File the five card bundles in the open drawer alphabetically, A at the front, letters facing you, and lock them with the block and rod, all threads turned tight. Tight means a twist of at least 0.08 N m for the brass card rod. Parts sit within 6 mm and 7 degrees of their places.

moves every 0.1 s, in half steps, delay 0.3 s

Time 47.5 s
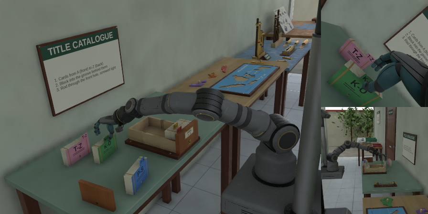C523 R428645524469594516417465543041t513512605i518566605m504566605e526591462

Rt500504500i500496500m500495500
Rt500499500i500496500m499500500
Rt500505499m500498499
Rt501516496i499491498m500495498
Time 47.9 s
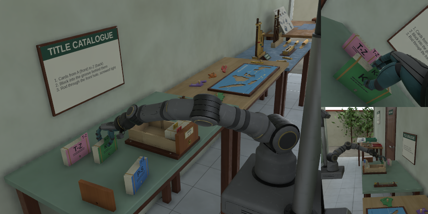C523 R428651524469594516417465544031t513518605i518561605m504561605e524595461

Rt502527491i499485495m500491497
Rt502527491i499484495m500491497
R501494502t503527491i499482495m500489497
R501468502
R501436502
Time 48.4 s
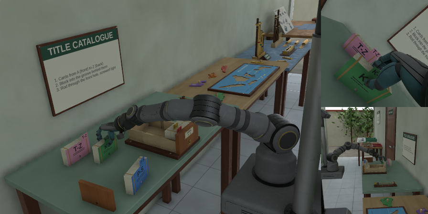C523 R428651524469594516417465544027t513520604i518559605m503560605e524595460

R501398502t502527490m501491497
R507376505
R532376512500502497500
R562392520500504494500
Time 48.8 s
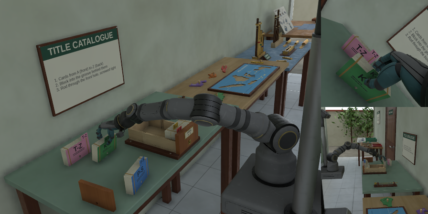C523 R428648524469594516417465543025t513520604i517558605m503558605e524594460

R596428531501508489500
R618460539500510487500
R632484542498510483500
R637496546497512481500
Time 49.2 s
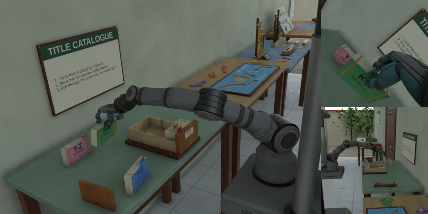C523 R431630525470594516417466544025t513520604i517558605m503558605e528588458

R638500547493512477500
R638504547491510474500
R631504545488510471500
R620506542485510468500
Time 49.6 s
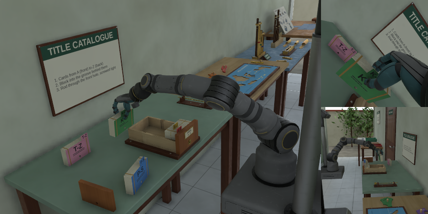C523 R450625531478596517417472548025t513520604i517558605m503558605e536579455

R611506539484508466500
R604506537483508465500
R588506532484506469500
R570504527486506475500
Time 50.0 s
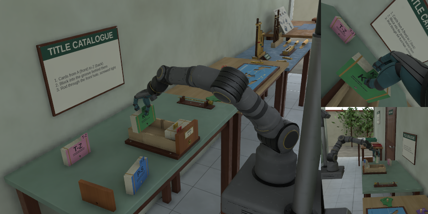C523 R471626538492599513417487554025t513520604i517558605m503558605e541574455

R544502517490504482500
hold
R510500505
hold
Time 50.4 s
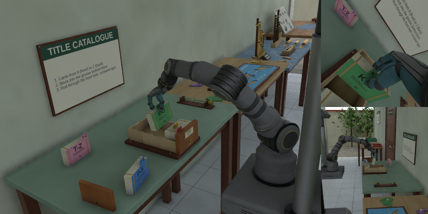C523 R486627543509599504418505558025t513520604i517558605m503558605e540574459

hold
hold
R503510497501496504500t500527490i501483494m500492497
R503520495502492506500
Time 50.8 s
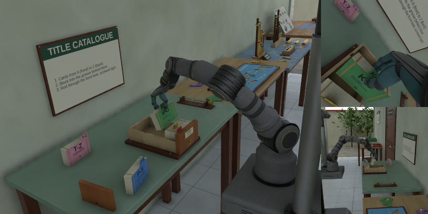C523 R489627544514599501419510558025t513520604i517558605m503558605e540574460

R505528493502492506500
R503528492
R502524493t504527490i499485495
R499520493
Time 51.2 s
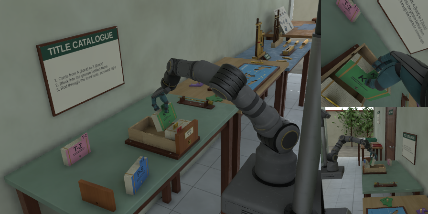C523 R489629543512599502418509556025t511521604i519557605m503559605e540574460

R500518494
R503522497498500501500
R507530502494500505500
R511538509489500509500
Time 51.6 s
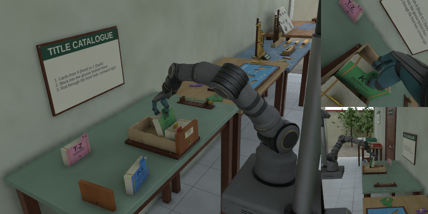C523 R489633542511599503417507555025t511521604i519557605m503559605e541573459

R512544508488500508500
R515554505490500506500t505526491m500490497
R517548501
R516538497
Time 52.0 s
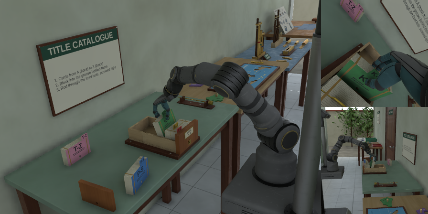C523 R490637542508600500417506555025t511521604i519558605m503559605e542572460

hold
hold
R504512499
hold
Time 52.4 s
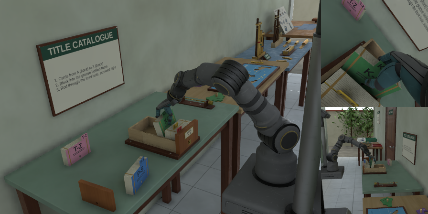C523 R492643542506600497417506555025t512521604i520558605m503559605e542572463

Ri498484494
hold
R501508502
R500500503
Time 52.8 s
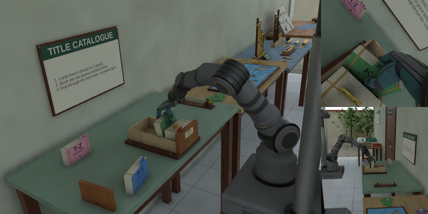C523 R493643541505600497417506555024t513521604i519558605m503559605e543571463

R497488505500500500500
R489484509502506506500
R482482516506510513500
R476482518509512519500
